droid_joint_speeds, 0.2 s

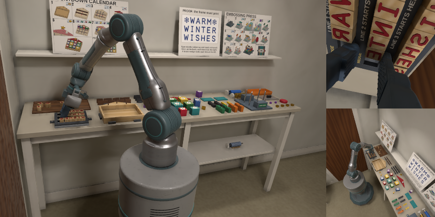R joints -45 26 111 33 36 -81, 366 445 39, -8 37 -93, -98 -18 2, 33. Torso joints 39. Base. Camera -867 211 609, 90 -21 -38, -19 -98 9

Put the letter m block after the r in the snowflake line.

[0.00, -0.05, -0.02, -0.05, 0.06, 0.06, 0.58, 0.000, 0.000, 0.000, 0.00]
